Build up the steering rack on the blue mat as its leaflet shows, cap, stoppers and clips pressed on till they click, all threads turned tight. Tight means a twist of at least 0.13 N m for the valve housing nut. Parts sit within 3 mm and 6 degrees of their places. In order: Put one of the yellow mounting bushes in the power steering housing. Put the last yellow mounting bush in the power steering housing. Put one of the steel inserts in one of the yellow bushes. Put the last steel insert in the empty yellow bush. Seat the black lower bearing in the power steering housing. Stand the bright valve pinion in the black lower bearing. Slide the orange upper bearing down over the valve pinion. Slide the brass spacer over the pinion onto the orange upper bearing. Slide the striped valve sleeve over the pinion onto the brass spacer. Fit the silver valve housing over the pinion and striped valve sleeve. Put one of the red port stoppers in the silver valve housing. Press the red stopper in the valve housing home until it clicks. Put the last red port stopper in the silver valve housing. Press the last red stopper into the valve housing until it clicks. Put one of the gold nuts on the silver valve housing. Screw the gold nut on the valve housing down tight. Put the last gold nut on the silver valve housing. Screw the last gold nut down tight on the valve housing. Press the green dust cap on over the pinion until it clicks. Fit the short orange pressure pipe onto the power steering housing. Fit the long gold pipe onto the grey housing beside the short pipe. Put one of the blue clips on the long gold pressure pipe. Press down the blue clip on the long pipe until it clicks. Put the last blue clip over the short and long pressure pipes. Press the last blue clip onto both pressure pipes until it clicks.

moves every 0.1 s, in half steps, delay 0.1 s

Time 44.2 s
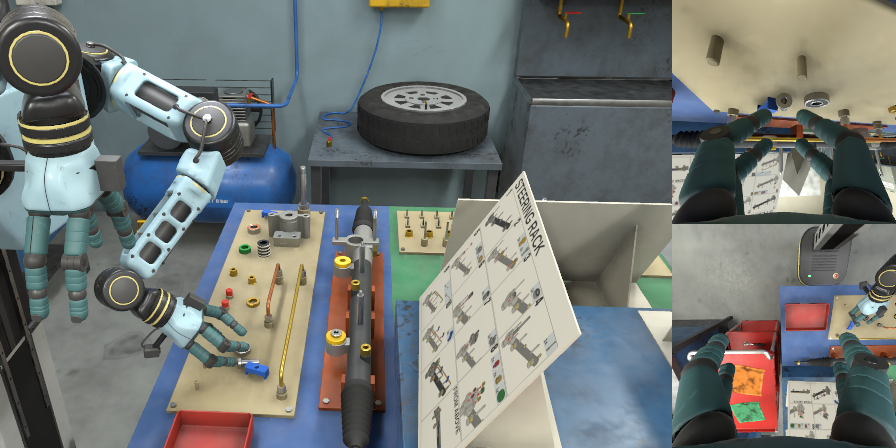C528 R438586385500600500505500600111t519434631i519566631m481566631r481434631e367544362 L457677466574565517478500598025t518520631i519480631m481479631r481521631e447597510

L503514503e496514502
L503514503e496518505
L502514504e497518507
L503512505e498516506
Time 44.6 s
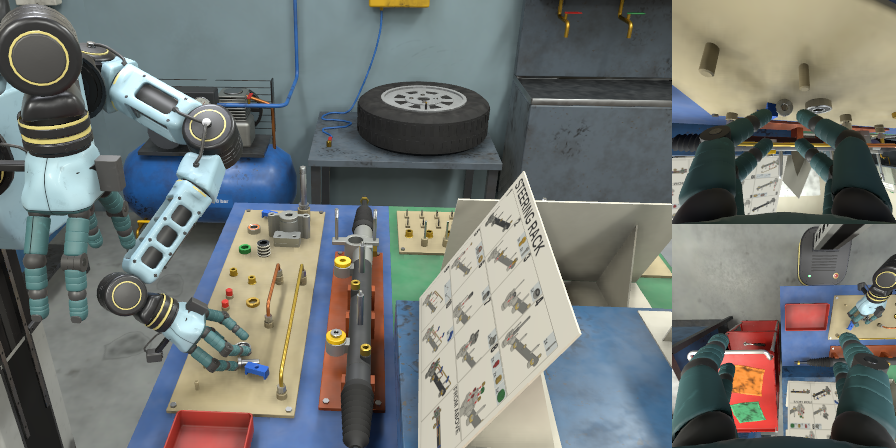C528 R438586385500600500505500600111t519434631i519566631m481566631r481434631e367544362 L457679466575564517478500598025t518520631i519480631m481479631r481521631e447598511

L506512505e498514506
L509510505e498516509
L509508505
L509506505
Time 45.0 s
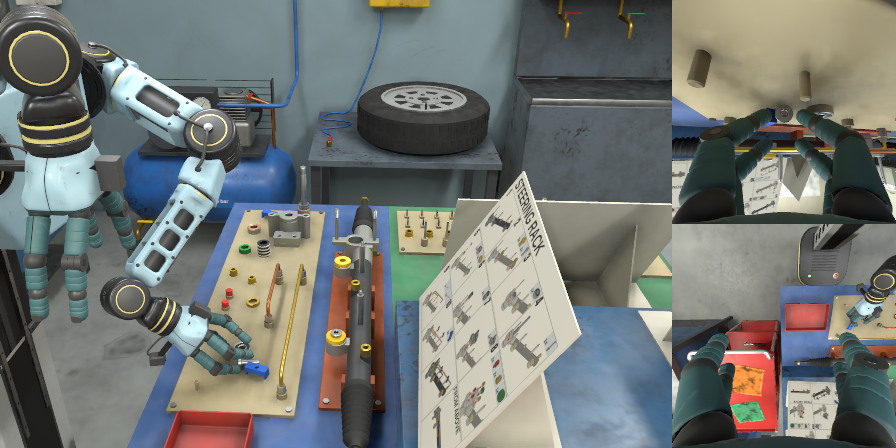C528 R438586385500600500505500600111t519434631i519566631m481566631r481434631e367544362 L459681467575564517478500598025t518520631i519480631m481479631r481521631e447601512

L507504503
hold
hold
hold
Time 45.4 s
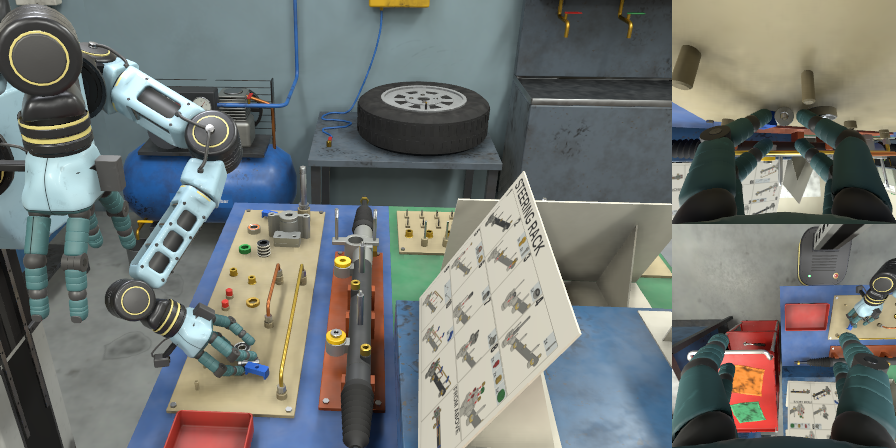C528 R438586385500600500505500600111t519434631i519566631m481566631r481434631e367544362 L460682467575564517478500598025t518520631i519480631m481479631r481521631e447601513

Lt500495500i500505500m500504500r500495500
hold
Lt500495500i500505500m500505500r500495500
Lt500495500i500505500m500505500r500495500
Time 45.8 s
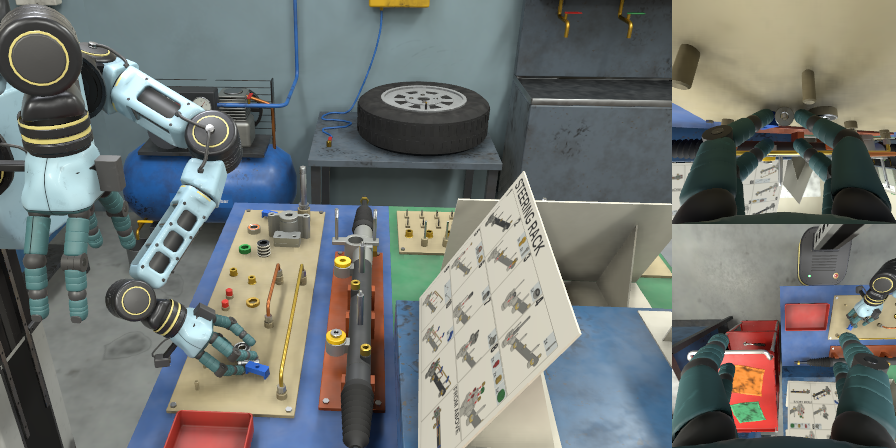C528 R438586385500600500505500600111t519434631i519566631m481566631r481434631e367544362 L460682467575564517478500598021t518518631i519481631m481481631r481519631e447601513

Lt500499500i500500499r500495500
Lt500498499i500502499m500502500r500498500
Lt500493497i500511496m500507497r500493497
Lt500488495i500519493m500514494r500485493
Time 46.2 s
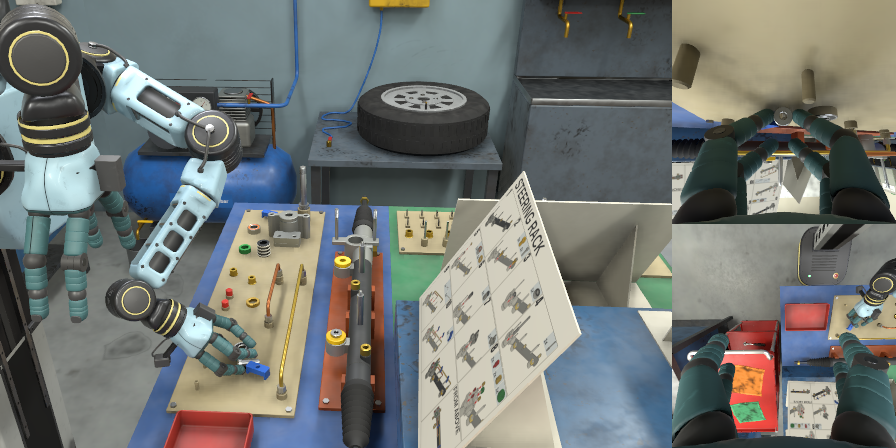C528 R438586385500600500505500600111t519434631i519566631m481566631r481434631e367544362 L460682467575564517478500598017t518516632i519482631m481486631r481513631e447601513

L497500503t500487495i500522491m500517492r500483492
Lt500491497i500515494m500506497r500494497
Lt500493498i500511496m500501500r500499500
hold
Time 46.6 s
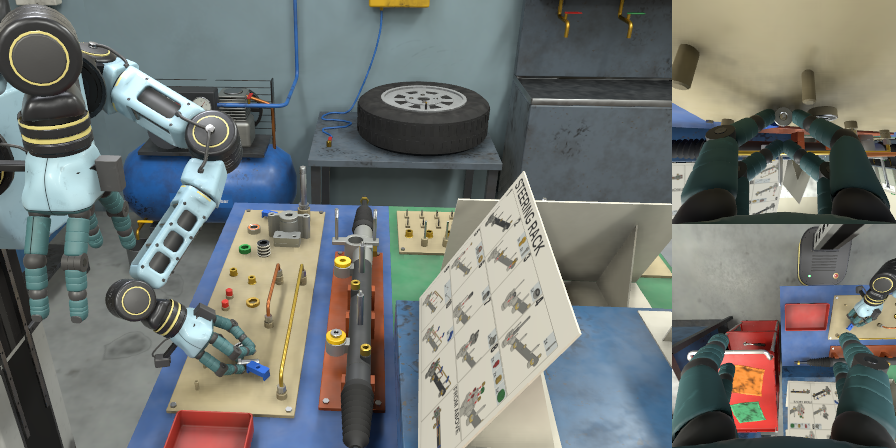C528 R438586385500600500505500600111t519434631i519566631m481566631r481434631e367544362 L460682467575564517478500598014t518514631i519484631m481494628r481505628e447601513

Lr500499499
hold
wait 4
L499476502
L500454503
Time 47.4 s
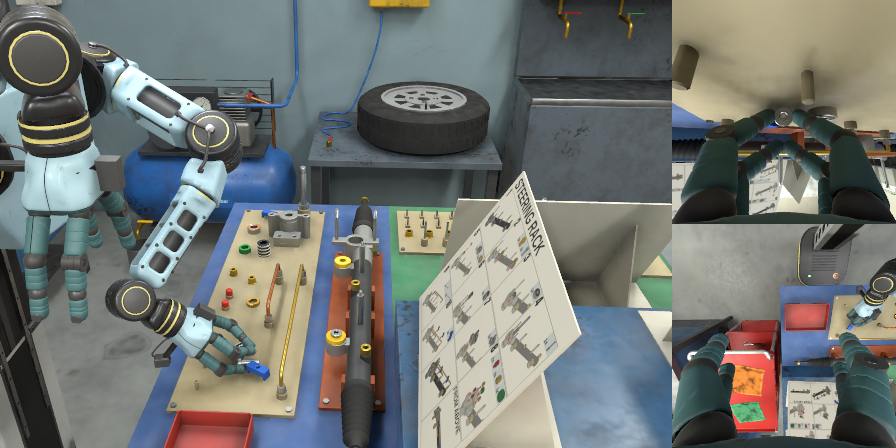C528 R438586385500600500505500600111t519434631i519566631m481566631r481434631e367544362 L460682467575564517478500598015t518515631i519484631m481493628r481507628e447601513

L508436512499490504500
L515434523497480510500t500492497i500512496m500503499r500497499
L523440532495468516500t500490496i500515494m500505497r500495497
L528448538492462522500t500489495i500517493m500507496r500493496e523476554
